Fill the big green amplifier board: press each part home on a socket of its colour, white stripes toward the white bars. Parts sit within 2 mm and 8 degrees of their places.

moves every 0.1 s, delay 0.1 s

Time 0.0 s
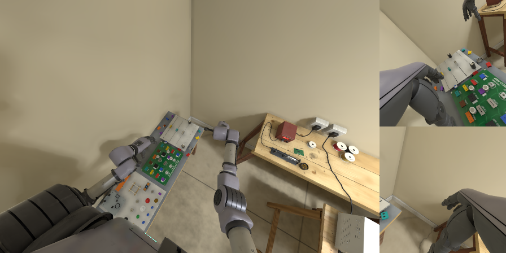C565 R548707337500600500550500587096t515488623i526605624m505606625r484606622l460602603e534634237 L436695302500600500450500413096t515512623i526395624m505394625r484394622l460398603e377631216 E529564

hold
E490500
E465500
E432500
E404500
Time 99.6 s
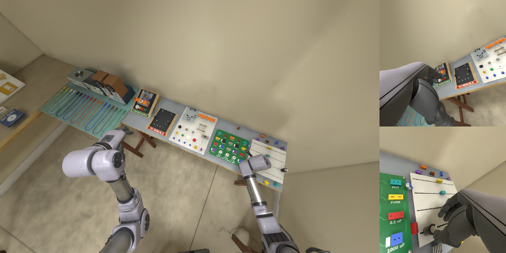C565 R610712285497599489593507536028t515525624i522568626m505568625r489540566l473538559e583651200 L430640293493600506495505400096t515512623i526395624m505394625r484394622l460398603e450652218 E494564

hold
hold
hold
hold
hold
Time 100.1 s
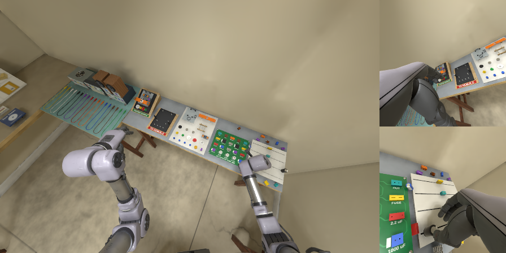C564 R609712285497599489593507536028t515525624i522568626m505568625r489540566l473538559e583651200 L430640294493600506495505400096t515512623i526395624m505394625r484394622l460398603e450652218 E494564

R502496502501497500500t500502500i500496500m500497500
R506492505501493500500t500503499i500497499m500498499
R513492509501490500500t501513497i499493498m500494498r500501498l500500499
R519495515502488500500t500502500i500499500m500498500r500501500l500500501
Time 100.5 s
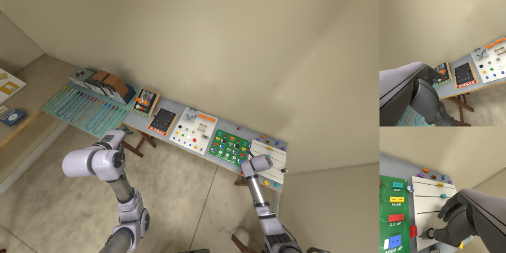C564 R611710287497599490590507542023t515528624i522565625m505566625r489540566l473538559e585650200 L430640294493600506495505400096t515512623i526395624m505394625r484394622l460398603e450652218 E494564

R526497521503486500500t500505499i500497499m500497499l500500499
R531498525503484500500t501514496i499492498m500493498r500500498l500500498
R536498528503483500500t500499500i500500501m500500501r500499501l500500501
R539499530503482500500t499492503i500504502m500503502
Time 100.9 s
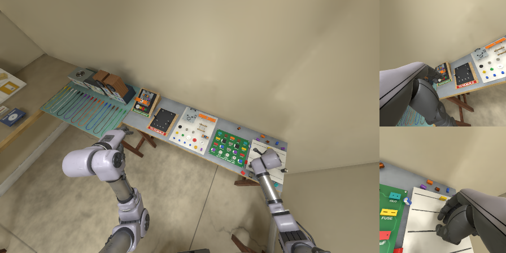C564 R625709298499600493576505564004t516540621i522559624m505560624r489540564l473538558e600645205 L430640294493600506495505400096t515512623i526395624m505394625r484394622l460398603e450652218 E494564

R539500531503482500500t499489503
R537502530504483500500
R534504527504483500500
R530505523503484500500
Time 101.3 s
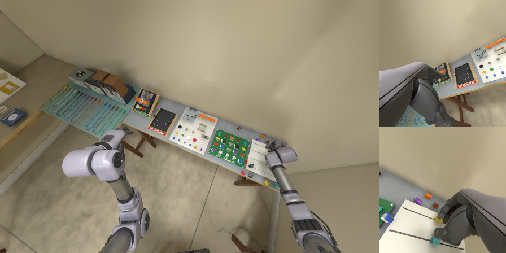C564 R642710312500600498556502583020t515530624i522564626m505564625r489540566l473538560e610639216 L430640294493600506495505400096t515512623i526395624m505394625r484394622l460398603e450652218 E494564

R523508518502486500500
R516512513502488500500
R508513507502493500500
R503513502501497500500
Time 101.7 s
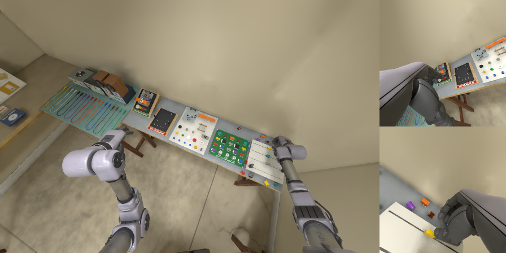C564 R650714318500600500542500591020t515529624i522564626m505564625r489540566l473538560e611637223 L430640294493600506495506400096t515512623i526395624m505394625r484394622l460398603e450652218 E494564

R500509500
R500503500500499499500
hold
hold
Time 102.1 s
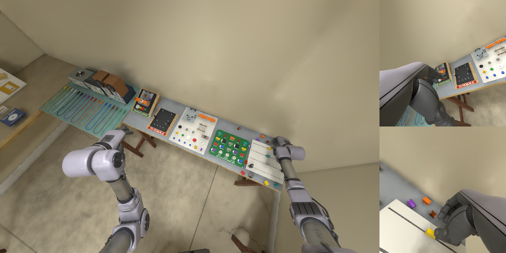C564 R650717318500600501539499592020t515529624i522564626m505564625r489540566l473538560e609638226 L430640294493600506495505400096t515512623i526395624m505394625r484394622l460398603e450652218 E494564

hold
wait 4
R498499497501501500500
R496499493501502500500
R497504492
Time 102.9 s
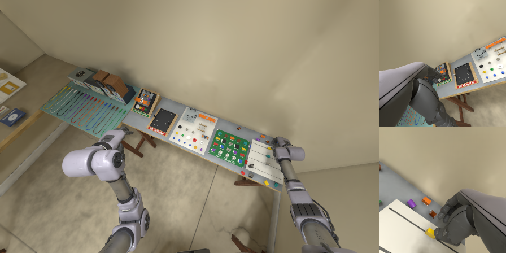C564 R649716317500600502540498591020t515529624i522564626m505564625r489540566l473538560e609638225 L430640294493600506495505400096t515512623i526395624m505394625r484394622l460398603e450652218 E494564

R498509495500501500500
R499514498
R499517500
R499515500
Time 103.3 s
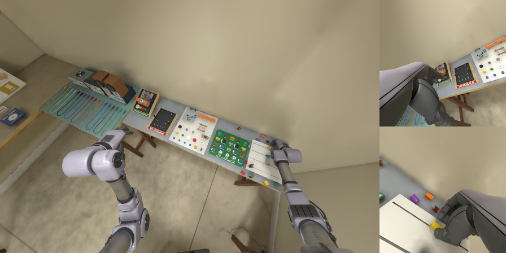C564 R648721315500600502542498591020t515529624i522564626m505564625r489540566l473538560e608639224 L430640294493600506495505400096t515512623i526395624m505394625r484394622l460398603e450652218 E494564

R500511500
R500506500
hold
hold
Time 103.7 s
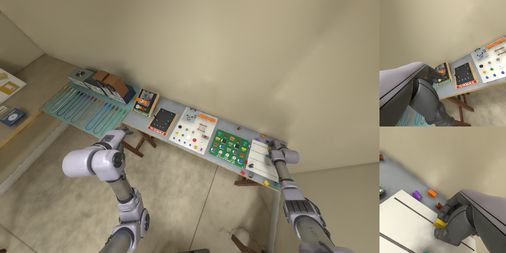C564 R648725315500600502542498591020t515529624i522564626m505564625r489540566l473538560e605640228 L430640294493600506495505400096t515512623i526395624m505394625r484394622l460398603e450652218 E494564

hold
Rt500503500i500495500m500496500
Rt500505500i499494500m500495500
Ri499493499m500494499
Rt500504500i499493499m500494499
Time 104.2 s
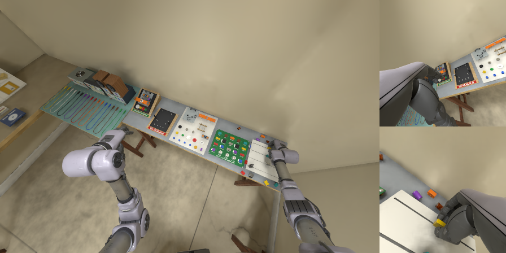C564 R648725315500600502542498591012t515533624i521559626m505560625r489540566l473538560e605640228 L430640294493600506495505400096t515512623i526395624m505394625r484394622l460398603e450652218 E494564

Rt500504500i499494500m500495500
Rt500499500i500499500m500496500
Rt500504499i500498499m500500499l500500499
Rt501511497i500496498m500497498r500500498l500500498
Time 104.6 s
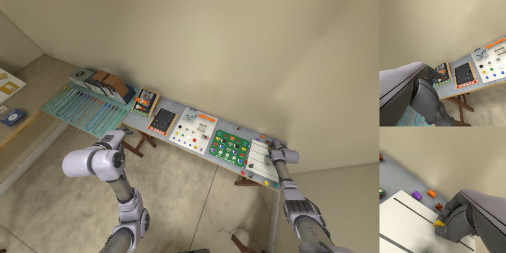C564 R648725315501600502542498591007t515533625i521555626m505555625r489540566l473538560e605640228 L430640294493600506495505400096t515512623i526395624m505394625r484394622l460398603e450652218 E494564

Rt502518494i499493497m500495497r500500497l500500497
Ri499492497m500493497r500500497
R500496500t502516494i499490496m500492496r500500497l500500498
R500490500r500500497l500500498
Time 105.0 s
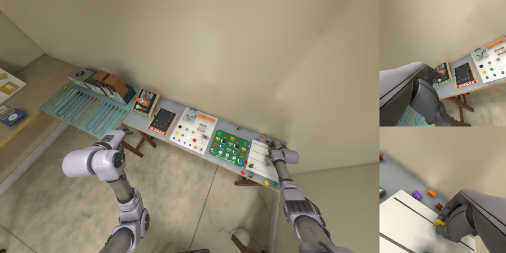C564 R648724315500600502542498591004t515537624i521555625m505556625r489540563l473538557e605640227 L430640294493600506495505400096t515512623i526395624m505394625r484394622l460398603e450652218 E494564

R499485500r500500497l500500498
R495483500r500500497l500500498
R489484500501499500500
R480488500r500501497l500501498
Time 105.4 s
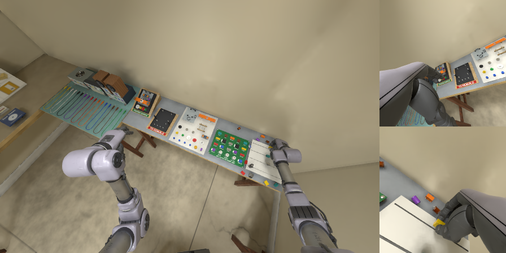C564 R647718315501600502542498591004t515537624i521555625m505556625r489540559l473538555e608640223 L430640294493600506495505400096t515512623i526395624m505394625r484394622l460398603e450652218 E494564

R470492499501500500500
R462495499502500500500
R457498499502499500500r500501499l500501498
R453499500501499499500
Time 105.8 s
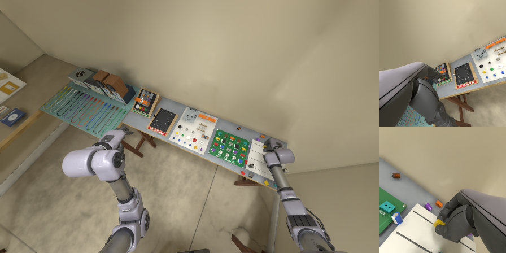C564 R630715315501600505541495591004t515537624i521555625m505556625r488541557l473539552e603643214 L430640294493600506495505400096t515512623i526395624m505394625r484394622l460398603e450652218 E494564

R453499500501499499500
R454501500501499500500r500502499l500501499
R460502499501499500500
R466502500501499500500
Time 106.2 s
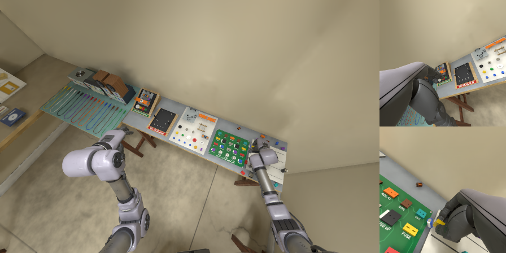C564 R612715315502600506540494592004t515537624i521555625m505556625r488543556l472540551e593648211 L430640294493600506495505400096t515512623i526395624m505394625r484394622l460398603e450652218 E494564

R474504500501499500500
R482506500
R490509500501500500500
R495511500
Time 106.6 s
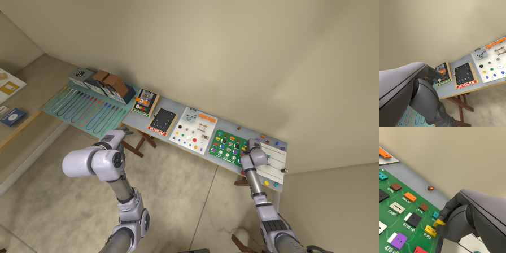C564 R602717315503600508539492592004t515537624i521555625m505556625r488543555l472540551e583651210 L430640294493600506495505400096t515512623i526395624m505394625r484394622l460398603e450652218 E494564

R499509500
R500505500
hold
hold
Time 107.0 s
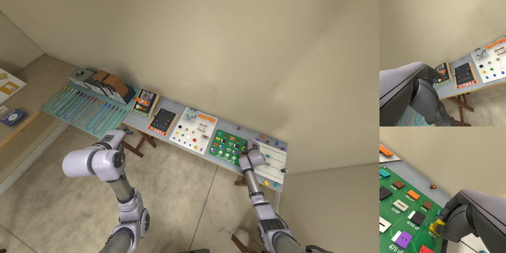C564 R601720314503600508539492592004t515537624i521555625m505556625r488543555l472540551e582652210 L430640294493600506495505400096t515512623i526395624m505394625r484394622l460398603e450652218 E494564

hold
R501501500t503526489i499484493m500487494r500499501l500500501
R501503499t506540477i498476488m500480488
R500504500t507542475i498475487m500479488
R500504500t507543474i498475487
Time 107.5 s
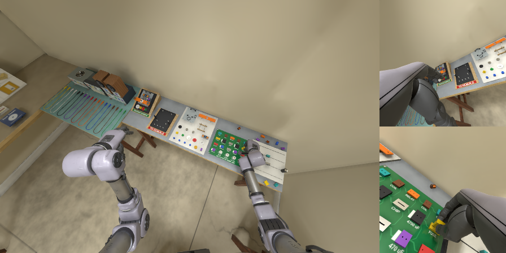C564 R601721314503600508539492592003t515537624i521555625m505555624r488542556l472540551e582652211 L430640294493600506495505400096t515512623i526395624m505394625r484394622l460398603e450652218 E494564

R500503500m500479487l500500499
R500504499r500501499
R500506498
R499507498
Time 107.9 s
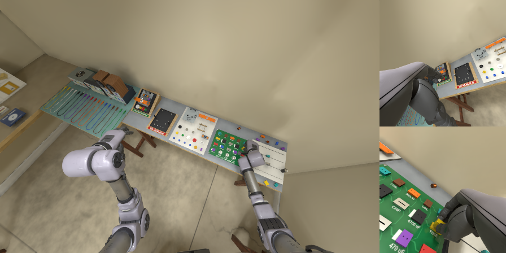C564 R601722315503600508539491592002t514538623i521555625m505555625r488543556l472540551e582652211 L430640294493600506495506400096t515512623i526395624m505394625r484394622l460398603e450652218 E494564

R499507498
hold
hold
R500509497
R499511496
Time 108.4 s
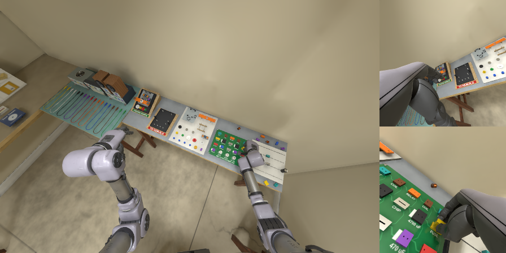C564 R601722315503600508539491592002t514538623i521555625m505555624r488543555l472540551e581652211 L430640294493600506495505400096t515512623i526395624m505394625r484394622l460398603e450652218 E494564

R499512495
R499514494
hold
hold
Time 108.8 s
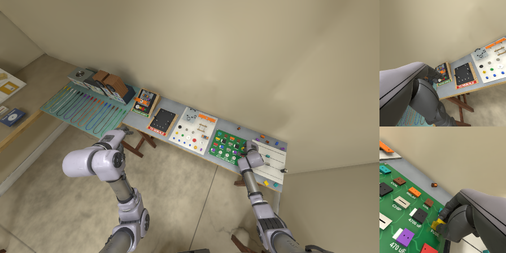C564 R601723314503600509539491592002t514538623i521555625m505555624r488543555l472540551e581652211 L430640294493600506495506400096t515512623i526395624m505394625r484394622l460398603e450652218 E494564

R499509496
R499505497
R500501499
R500498500
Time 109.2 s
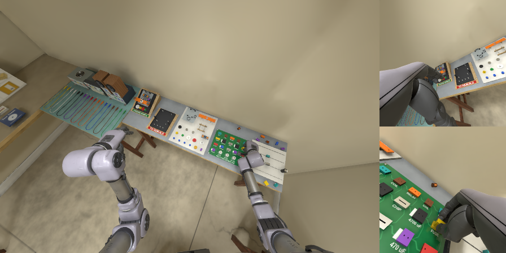C564 R601723314503600508539491592002t514538623i521555625m505555625r488543555l472540551e581652211 L430640294493600506495505400096t515512623i526395624m505394625r484394622l460398603e450652218 E494564

R500498500
hold
R500498500
hold
Rt505533482i498481491m500483490
Rt502512496i499493498m500494498
Rt500499500i500501500m500501500
hold
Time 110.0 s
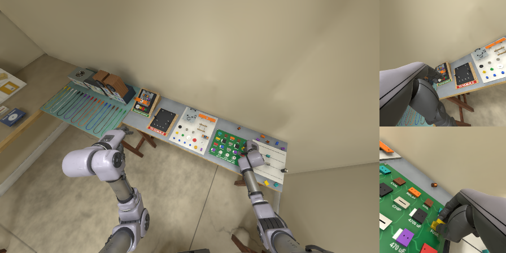C564 R601723314503600508539492592004t515537624i521556626m505556626r488543555l472540551e581652211 L430639294493600506495505400096t515512623i526395624m505394625r484394622l460398603e450652218 E494564

Ri500500499m500500499
Rt500500499i500500499m500500499
Rt500498499i500502499m500502499
Rt500495500i501507500m500506500r500499503l500499502
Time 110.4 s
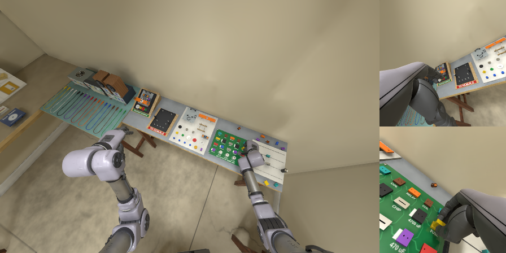C564 R601722314503600508539492592009t514535623i521558625m505558625r488543555l472540551e582652211 L430640294493600506495505400096t515512623i526395624m505394625r484394622l460398603e450652218 E494564

Rt500494501r500499505l501498505
Rt501497501i500503500r500499505l501497506
R500499500r500499505l500499505
R500494500i500499500m500499500r500499505l500500504
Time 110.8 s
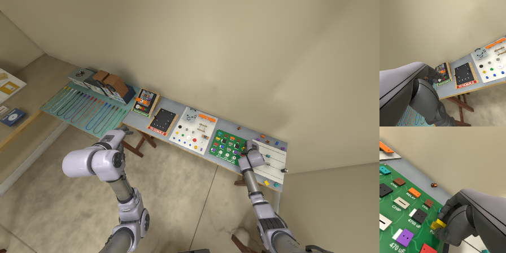C564 R601722314503600508539492592019t515530624i522564625m505563625r488542561l473537556e582652211 L430640294493600506495505400096t515512623i526395624m505394625r484394622l460398603e450652218 E494564

R502489500t500501500m500499500r500498504
R506488498r500499503
R511489496499500500500
R519493493
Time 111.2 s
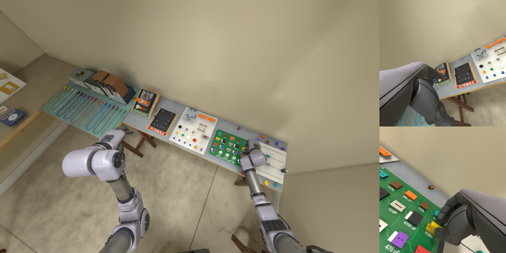C564 R603718314503600508539492592017t515531624i522563625m505563625r489540566l473538559e584651210 L430640294493600506495505400096t515512623i526395624m505394625r484394622l460398603e450652218 E494564

R528495492498500501500
R536497489
R541498487498500500500
R544499484498500500500
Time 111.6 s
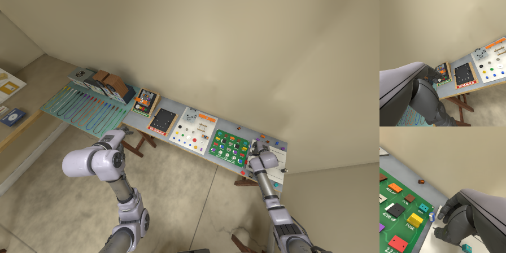C564 R616716310502600505539495592017t515531624i522563625m505563625r489540566l473538559e594648207 L430640294493600506495505400096t515512623i526395624m505394625r484394622l460398603e450652218 E494564

R545500485
R543501486499500501500
R537501488498500501500
R530502490
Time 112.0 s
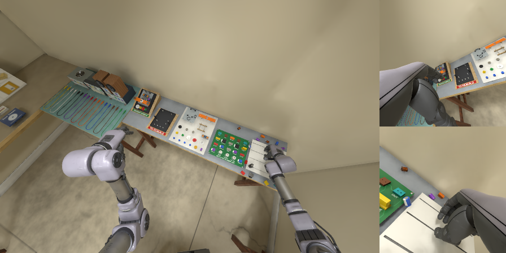C564 R637716303500600502539498592017t515531624i522563625m505563625r489540566l473538559e611638205 L430640294493600506495505400096t515512623i526395624m505394625r484394622l460398603e450652218 E494564

R524504492499500500500
R515507495
R507508498499500500500
R502506499
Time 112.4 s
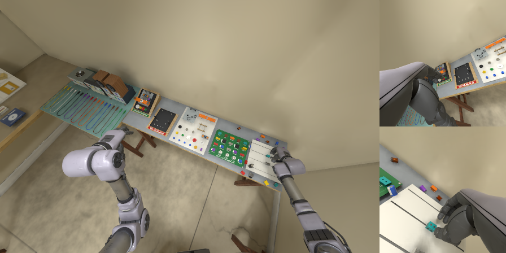C564 R645719300500600501539499592017t515531624i522563625m505563625r489540566l473538559e614637206 L430640294493600506495505400096t515512623i526395624m505394625r484394622l460398603e450652218 E494564

hold
hold
hold
R496500502499501500500t500498500i500502500m500503500
R493501504499502500500t500496500i500504500m500504500
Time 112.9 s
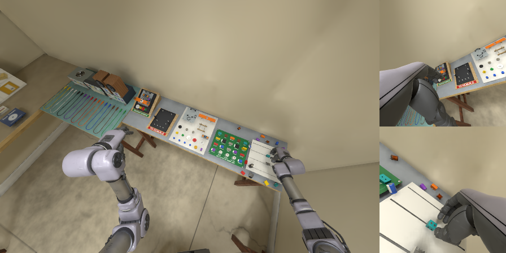C564 R645719300500600500539500592017t515531624i522563625m505563625r489540566l473538559e613637207 L430640294493600506495505400096t515512623i526395624m505394625r484394622l460398603e450652218 E494564

R494507504t500497500
R497513502
R499513500
R499511500
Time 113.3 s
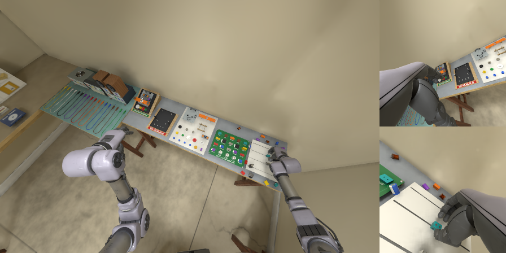C564 R642723301500600500541500591024t515528624i522567625m505566625r489540566l473538559e609640210 L430640294493600506495505400096t515512623i526395624m505394625r484394622l460398603e450652218 E494564

R500507500
hold
hold
R500500500499500500500
